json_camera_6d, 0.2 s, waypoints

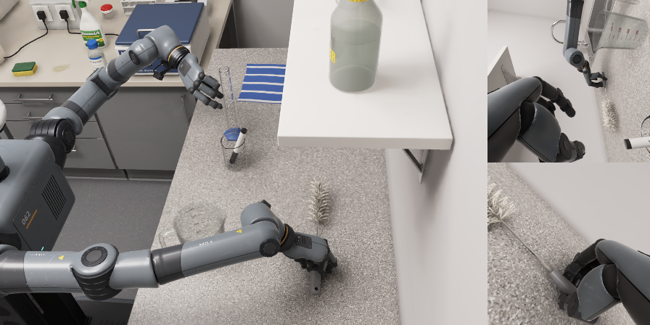R 171 252 1210, 18 73 66, 98 -10 -16, 15, tips 17 35 121, 25 66 124, 6 67 124, -13 41 58. L -67 -172 1341, 80 48 34, -8 -48 87, 23, tips 17 -20 124, 26 -73 125, 6 -44 75, -13 -41 66. Camera 1059, -10 -71 -70
{"right": {"position": [0.171, 0.252, 1.210], "rotation": [0.057, -0.673, 0.737, 0.982, -0.096, -0.164], "gripper": 0.015, "thumb": [0.017, 0.035, 0.121], "index": [0.025, 0.066, 0.124], "middle": [0.006, 0.067, 0.124], "ring": [-0.013, 0.041, 0.058]}, "left": {"position": [-0.067, -0.172, 1.341], "rotation": [-0.588, 0.730, 0.349, -0.083, -0.483, 0.872], "gripper": 0.023, "thumb": [0.017, -0.020, 0.124], "index": [0.026, -0.073, 0.125], "middle": [0.006, -0.044, 0.075], "ring": [-0.013, -0.041, 0.066]}}

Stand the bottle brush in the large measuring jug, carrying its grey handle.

{"right": {"position": [0.167, 0.246, 1.205], "rotation": [0.057, -0.673, 0.737, 0.982, -0.096, -0.164], "gripper": 0.000, "thumb": [0.020, 0.060, 0.111], "index": [0.024, 0.052, 0.120], "middle": [0.006, 0.053, 0.118], "ring": [-0.013, 0.041, 0.058]}, "left": {"position": [-0.067, -0.172, 1.341], "rotation": [-0.588, 0.730, 0.348, -0.083, -0.483, 0.872], "gripper": 0.023, "thumb": [0.017, -0.019, 0.124], "index": [0.026, -0.073, 0.125], "middle": [0.006, -0.044, 0.074], "ring": [-0.013, -0.041, 0.067]}}
